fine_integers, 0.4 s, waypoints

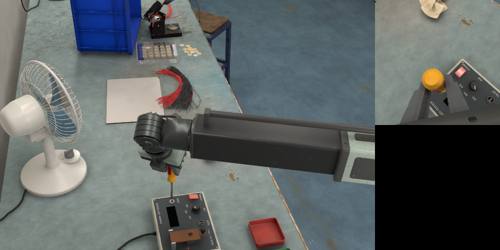R 751 -387 939, -25 -40 -88, -84 54 0, 25. Camera 903 559 1854, -16 -77 -62, -98 20 1
75055,-38737,93927,12948,-23642,3238,2486

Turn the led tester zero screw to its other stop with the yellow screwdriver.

75097,-38754,94189,12950,-23618,3236,0
